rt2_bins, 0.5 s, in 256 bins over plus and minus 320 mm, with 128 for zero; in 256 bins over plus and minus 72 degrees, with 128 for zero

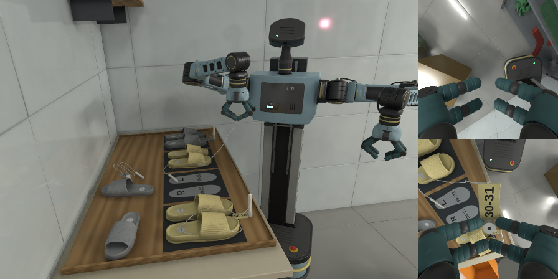R 457 -117 274, 0 0 -100, -12 99 0, 16, tips 19 -15 110, 19 18 109, -19 6 107, -19 -6 107. L 400 387 159, 0 0 -100, -23 -97 0, 18, tips 19 17 109, 19 -17 109, -19 -17 109, -19 16 109. Base. Camera 1433 152 599, -87 -34 -37, -36 93 -3

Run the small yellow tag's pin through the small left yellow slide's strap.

0 128 128 128 128 128 128 251 128 128 128 128 128 128 128 128 128 128 128 128 128 128 128 128 128 128 213 128 128 128 128 128 128 128 128 128 128 128 128 144 142 100
